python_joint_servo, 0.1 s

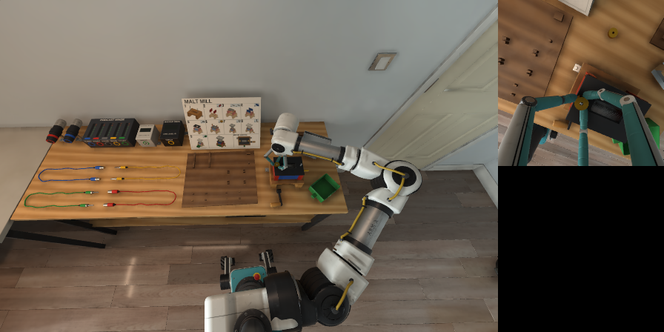R joints 122 47 -108 112 105 -85 162, 584 -207 148, 1 0 -100, -19 -98 0, 19, tips 0 -15 198, 15 2 199, -12 13 199. Torso joints 250. Base. Camera 156 -16 975, 47 -6 -88, -13 -99 0
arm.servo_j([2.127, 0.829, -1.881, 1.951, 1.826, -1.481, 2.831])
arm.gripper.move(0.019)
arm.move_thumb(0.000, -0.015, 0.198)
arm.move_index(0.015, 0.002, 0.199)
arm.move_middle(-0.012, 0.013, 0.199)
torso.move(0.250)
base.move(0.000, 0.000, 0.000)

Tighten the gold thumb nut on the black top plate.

arm.servo_j([2.129, 0.829, -1.881, 1.952, 1.827, -1.482, 2.840])
arm.gripper.move(0.005)
arm.move_thumb(0.000, -0.016, 0.198)
arm.move_index(0.015, 0.002, 0.200)
arm.move_middle(-0.012, 0.012, 0.199)
